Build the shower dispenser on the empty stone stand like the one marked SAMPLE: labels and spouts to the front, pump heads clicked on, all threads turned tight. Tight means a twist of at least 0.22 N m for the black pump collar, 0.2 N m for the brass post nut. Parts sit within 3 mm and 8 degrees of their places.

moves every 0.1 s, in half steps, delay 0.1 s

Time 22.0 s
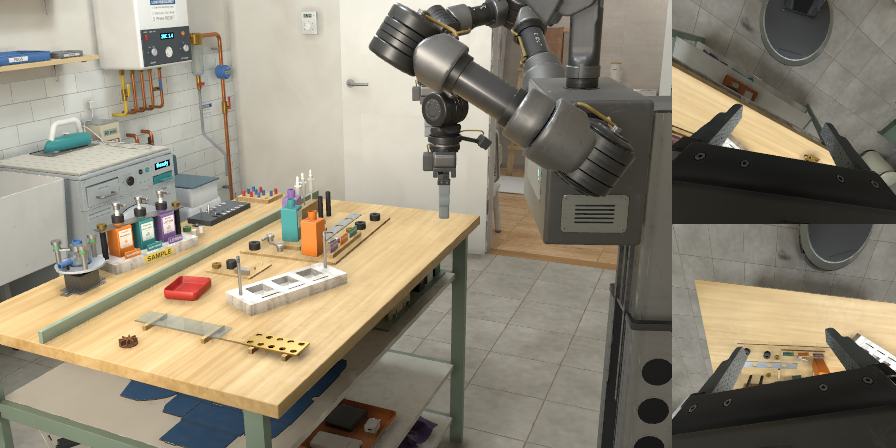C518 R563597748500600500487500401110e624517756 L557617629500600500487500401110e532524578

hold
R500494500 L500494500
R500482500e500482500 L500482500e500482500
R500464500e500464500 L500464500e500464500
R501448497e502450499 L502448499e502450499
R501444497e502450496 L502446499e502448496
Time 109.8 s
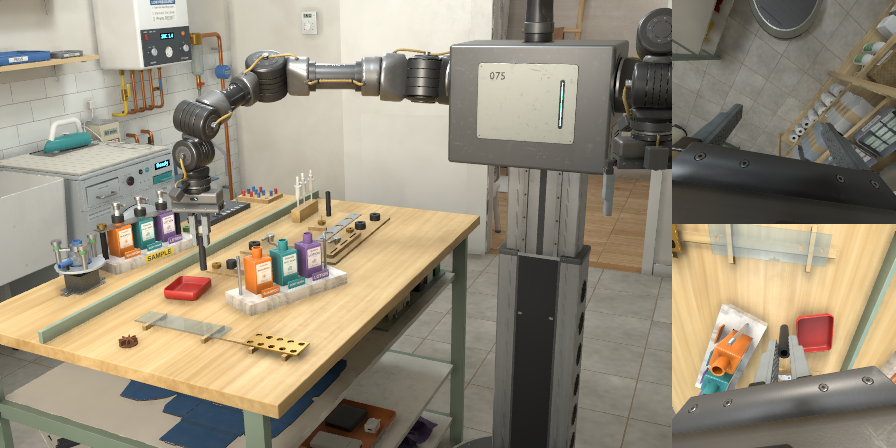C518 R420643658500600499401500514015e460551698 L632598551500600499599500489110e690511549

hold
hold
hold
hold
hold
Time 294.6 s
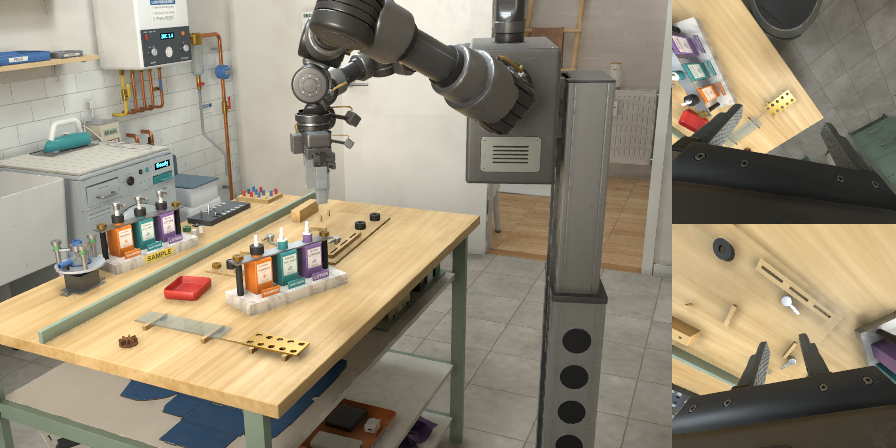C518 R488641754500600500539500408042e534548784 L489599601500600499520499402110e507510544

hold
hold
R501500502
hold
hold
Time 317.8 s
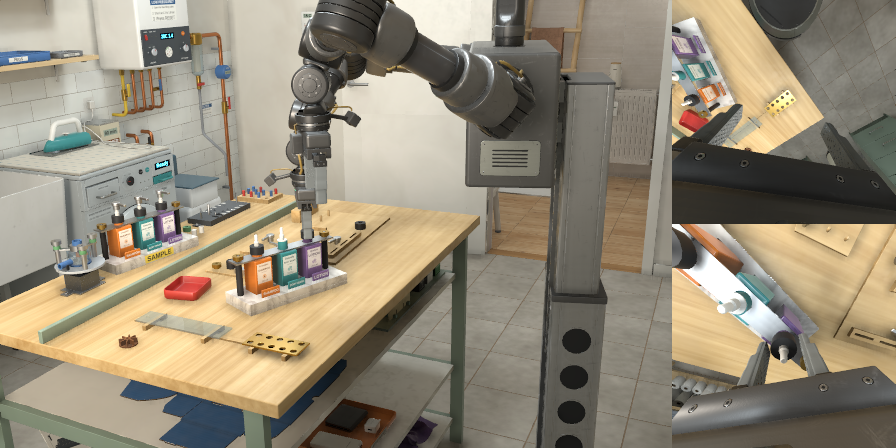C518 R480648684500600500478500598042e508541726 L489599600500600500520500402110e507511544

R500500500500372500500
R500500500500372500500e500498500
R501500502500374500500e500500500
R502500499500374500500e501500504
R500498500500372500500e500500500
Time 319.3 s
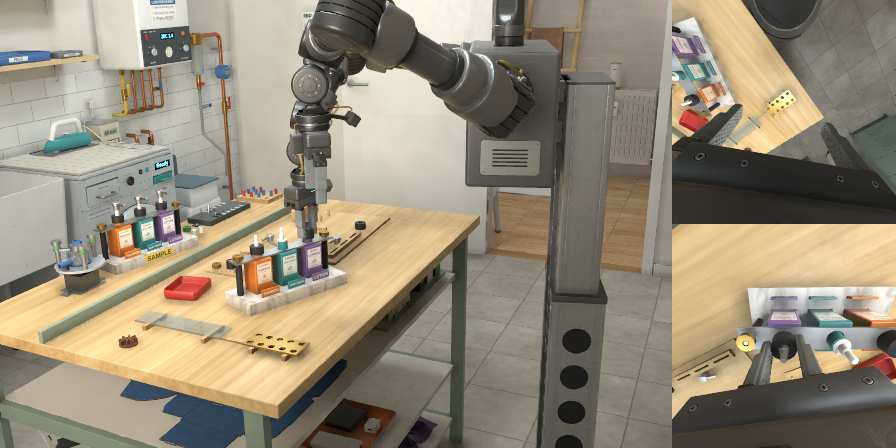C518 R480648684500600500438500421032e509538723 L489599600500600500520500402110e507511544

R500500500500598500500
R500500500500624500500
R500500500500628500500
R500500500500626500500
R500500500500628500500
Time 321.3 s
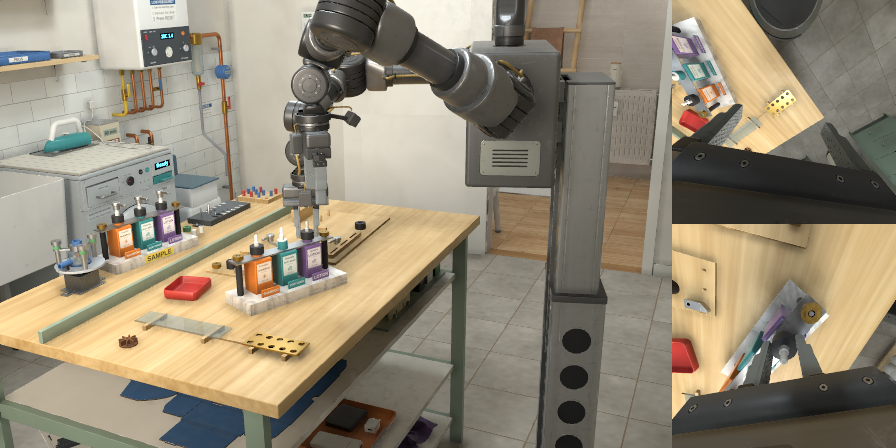C518 R480648684500600500600500492032e508554732 L489599600500600500520500402110e507511544

R500500500500628500500e500504500 Le499498503
R500500500500628500500e499500498
R501500502500624500500e500502500 Le499508498
R501500502500608500500
R501500502500586500510
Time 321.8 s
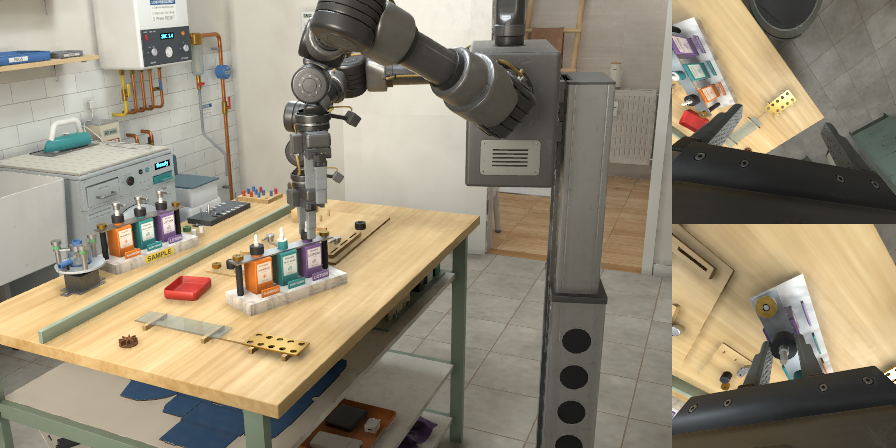C518 R480648684500600500540500408032e508555732 L489599600500600500520500402110e507511544

R501500502500550500500
R500500500500522500500
hold
R502500499500492500500
R500500500500454500500
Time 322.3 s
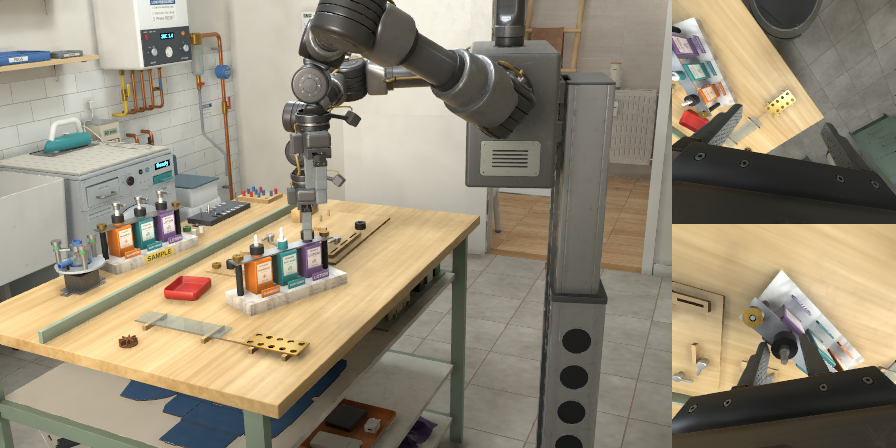C518 R480648684500600500510500401042e508557733 L490599600500600500520500402110e507512544

R500500500500412500500e498474494
R500500500500388500500
R500498500500382500500
R500498500500380500500
R500500500500380500500e500466486
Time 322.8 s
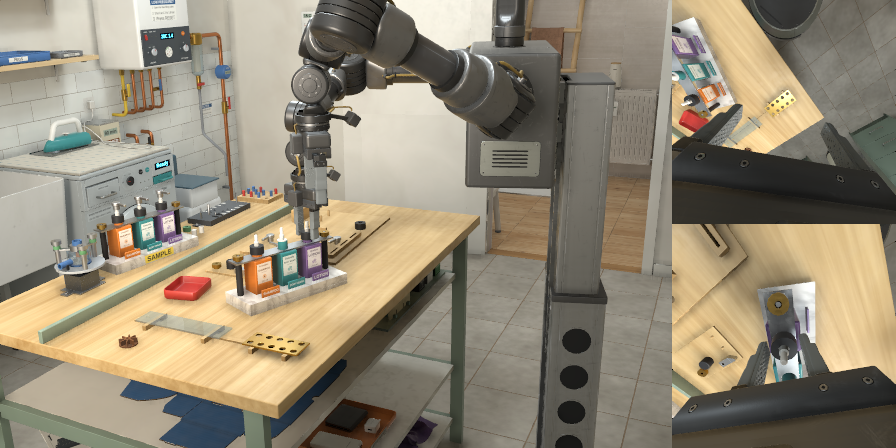C518 R480648684500600500578500437042e508552731 L489599600500600500520500402110e507512544

R501500502500382500500
R500500500500382500500
R500500500500382500500
R502500499500382500500e502468482
R500498500500382500500e502476484
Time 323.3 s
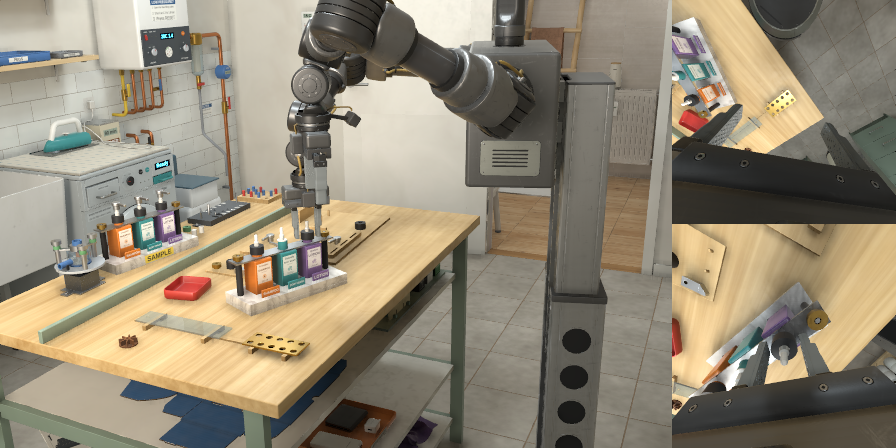C518 R480649684500600500594500534042e508545728 L489599600500600500520500402110e507511544

R501498502500382500500
R501500502500382500500e500500500
R500500500500382500500
R500500500500382500500e501500504
R500498500500382500500e500504507
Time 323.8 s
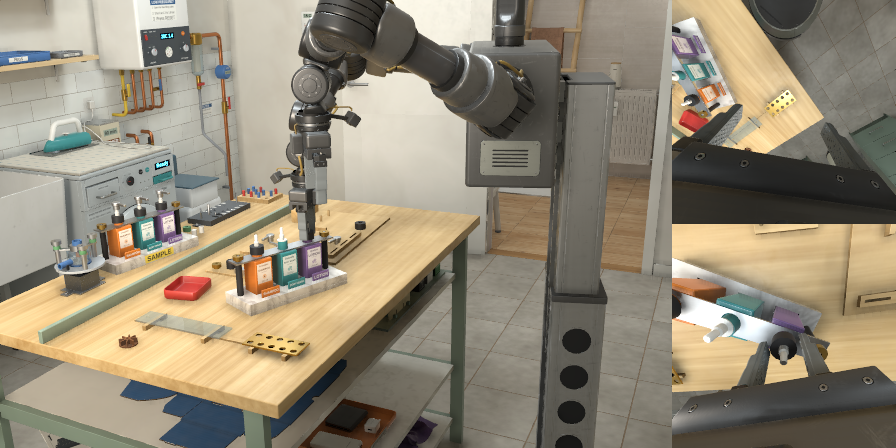C518 R480648684500600500521500598042e508542725 L489599600500600500520500402110e507511544

R502500499500382500500
R500500500500382500500e500500500
R500500500500380500500e499504503
R500500500500382500500
R500500500500382500500e500500500
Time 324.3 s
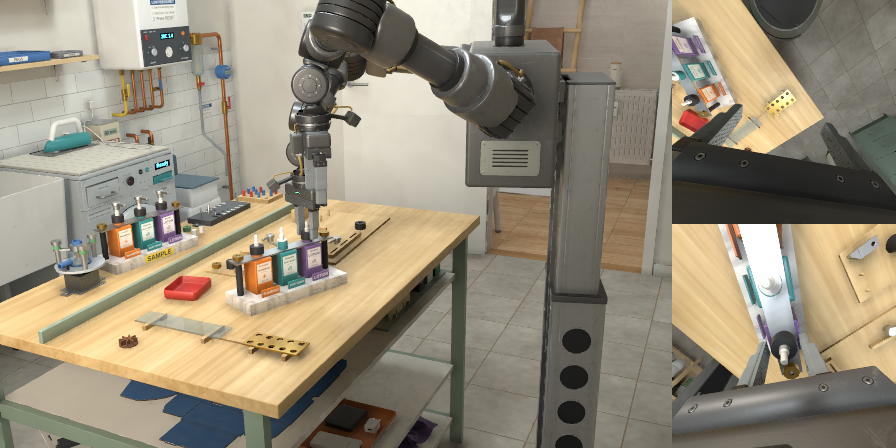C518 R480648684500600500428500569042e508542726 L489599600500600500520500402110e507511544

R501500502500386500500
R501500502500400500500e500506507
R500498500500420500460
R500500500500454500460
R500500500500482500460
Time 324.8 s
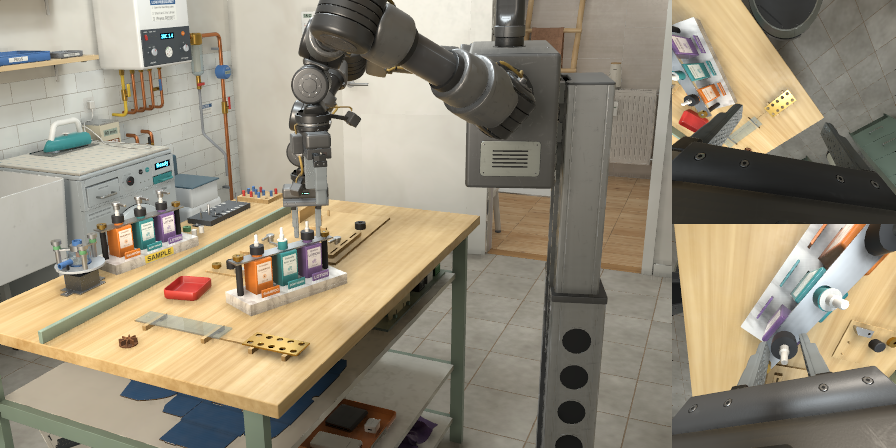C518 R480648684500600500400500493042e508542726 L489599600500600500520500402110e507512544

R500500500500498500465
hold
hold
R500500500500542500500
R500500500500584500500
R500500500500610500500
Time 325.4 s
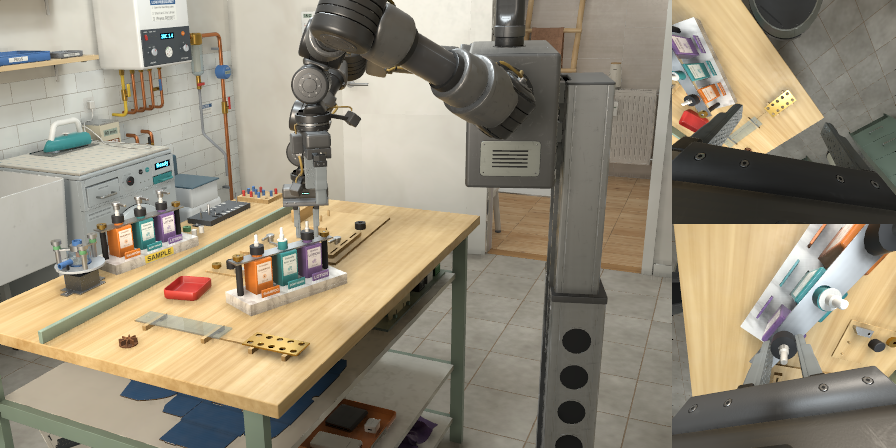C518 R480648684500600500400500498032e508542726 L489599600500600500520500402110e507512544

R500500500498612501500
R500500500498612501500
R500500500500612500500
R500500500498610501500
R500500500498610501500
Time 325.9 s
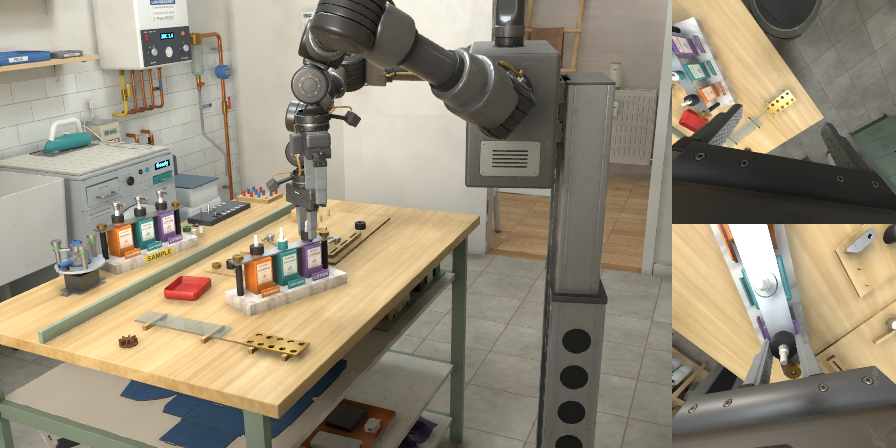C518 R480648684500600500448500585032e508550730 L489599600500600500520500402110e507512544

R500500500500612500500
R500500500500612500500e502518506
R500500500500612500500e498502501
R500500500500606500500
R500500500500580500500e498500501
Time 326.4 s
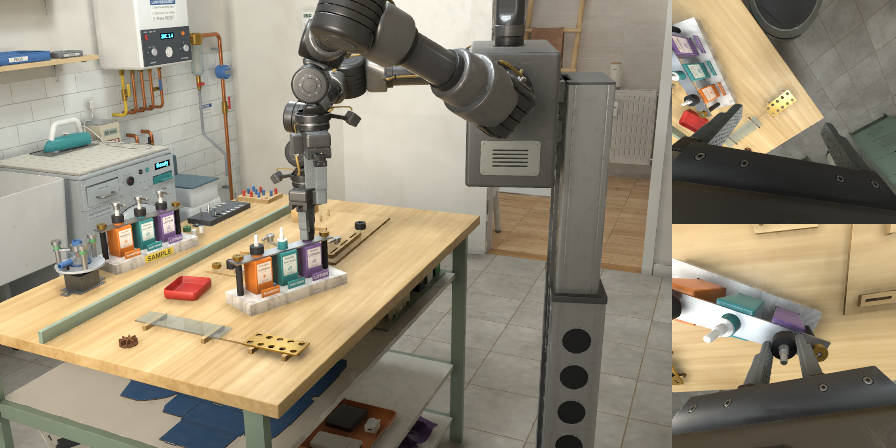C518 R480649684500600500540500592032e508555732 L489599600500600500520500402110e507511544

R500500500500552500500e499492498
R500500500501534502500
R500500500501530502500
R500500500500530500500
R500500500500530500500
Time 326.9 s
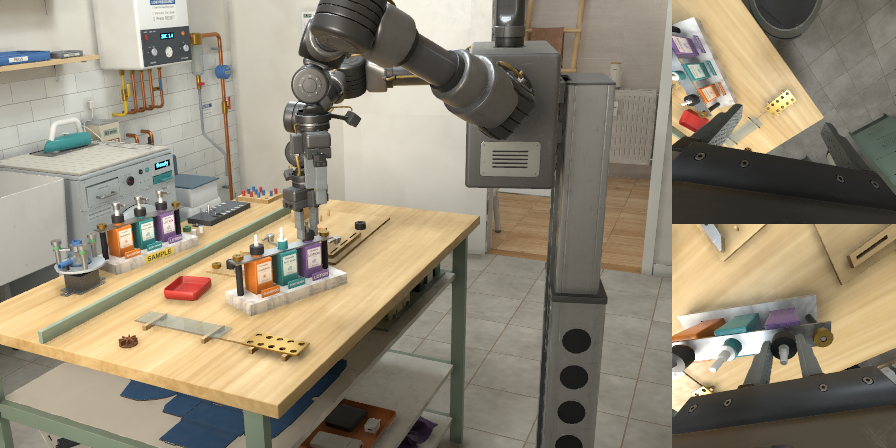C518 R480649684500600500574500568032e508555732 L489599600500600500520500402110e507512544

R501500502500530500500e498500501
R501500502500530500500e501492497 Le498496501
R501502502500530500500e499486496 Le500500500
R501502502500530500500
R501502502500530500500
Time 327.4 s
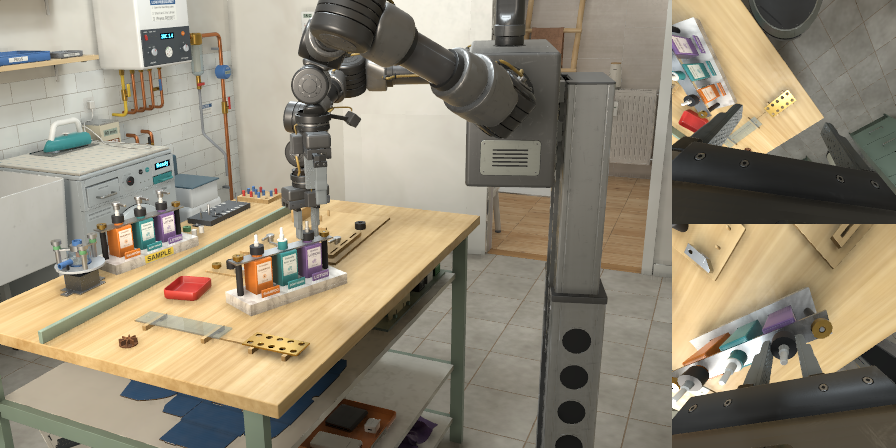C518 R480649684500600500589500546032e508554732 L490599600500600500520500402110e507511544

R501502502500530500500
R501502502500532500500
R501502502500532500500
R500500500500500500500
hold
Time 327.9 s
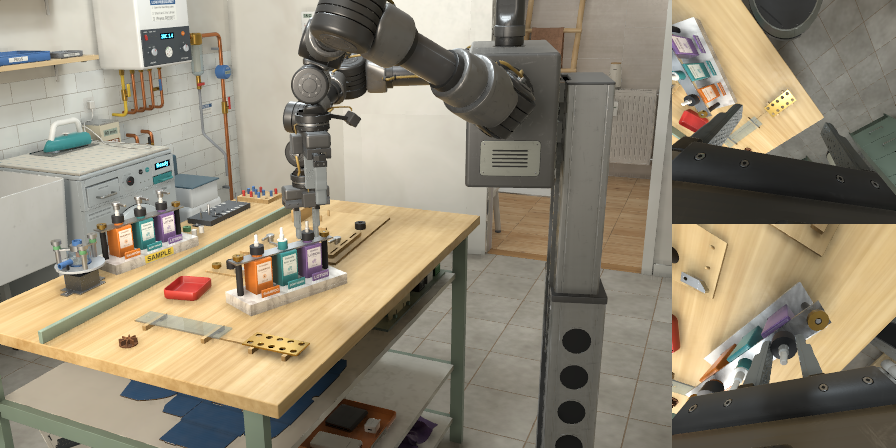C518 R480649684500600500596500527032e508555732 L489599600500600500520500402110e507511544

hold
hold
hold
R501500502500496500510
hold
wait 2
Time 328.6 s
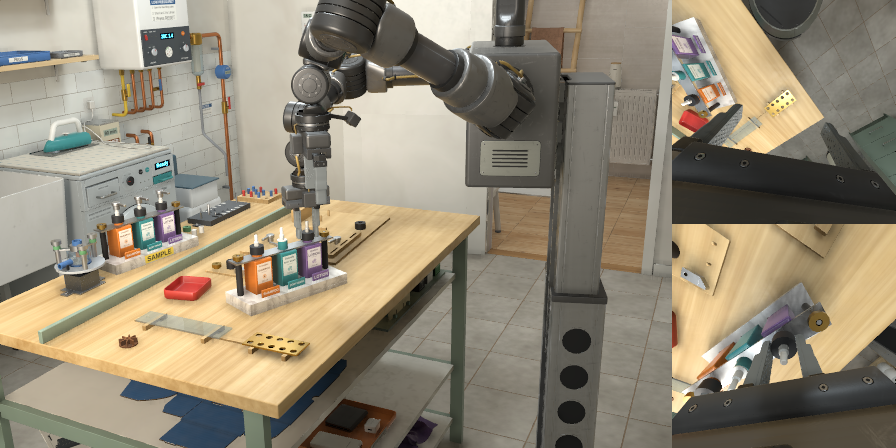C518 R480649684500600500595500530032e508555732 L489599600500600500520500402110e507511544

hold
R500492500
R500482500
R501464502e502464506
R503446508500498500508e504438507
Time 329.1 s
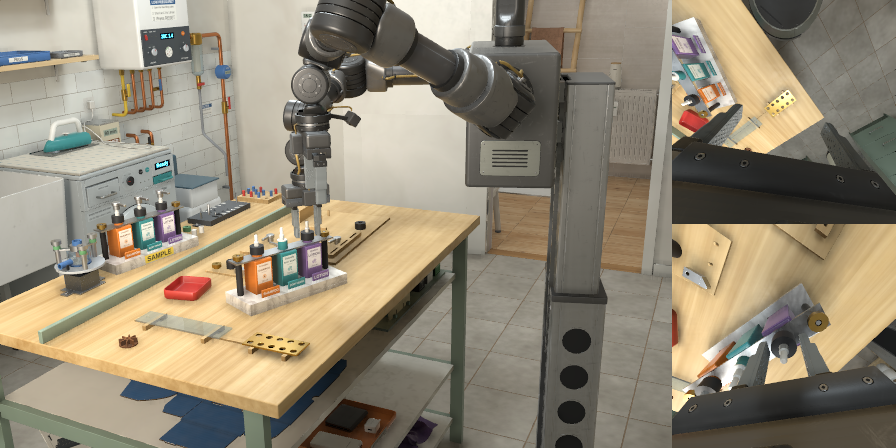C518 R480647684500600500595500531042e508554733 L489599600500600500520500402110e507511544

R509436528500490500500
R518438551500480500500
R528464580500470500500
R535490605500462500500
R539518618501456497500
